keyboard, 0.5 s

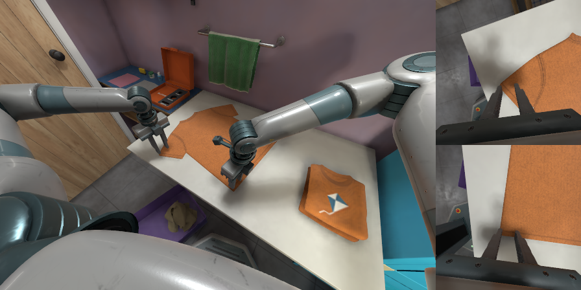R 69 536 258, 0 100 0, 67 0 74, 35. L -262 536 426, 0 100 0, 67 0 74, 34. Base. Head 18 50. Camera 571, 0 77 64, 100 0 0

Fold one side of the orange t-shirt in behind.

R> f4 L> f4 w1
